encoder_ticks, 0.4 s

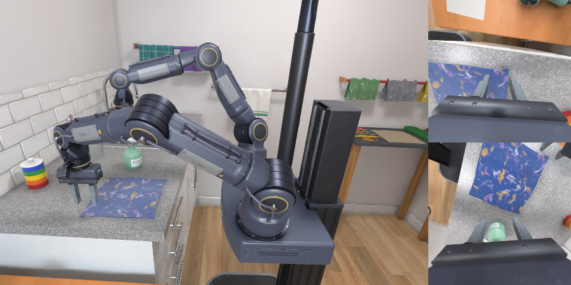R joints -30 39 -22 71 -6 76 76, 541 -120 1096, -1 1 -100, 89 46 0, 58. L joints -6 59 15 58 -33 73 -63, 615 97 973, 0 0 -100, 100 1 0, 44. Torso joints 562. Base. Camera 220 729 1451, -1 -92 -39, -100 0 3
1712,2491,1801,2861,1980,2913,2915,58,1980,2715,2218,2707,1667,2880,1335,44,562,0,0,2048

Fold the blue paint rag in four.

1717,2570,1770,2783,2025,2911,3079,47,1979,2727,2214,2712,1665,2863,1347,44,562,0,0,2048
